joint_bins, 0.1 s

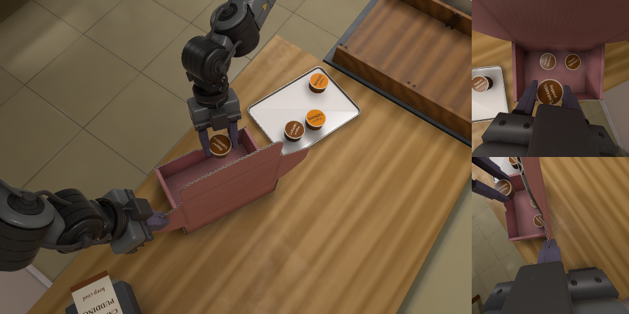R joints 36 37 -52 76 -66 -11 17, 476 -167 989, 1 49 -87, 100 -2 0, 2. L joints 14 22 -66 97 -9 -69 66, 369 17 935, 37 -8 -92, -20 -98 1, 50. Torso joints 756. Base. Camera 708 -153 1721, -34 22 -91, 49 87 2

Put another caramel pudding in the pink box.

128 128 128 128 128 128 128 13 132 117 124 111 131 133 126 129 128 128 128 128
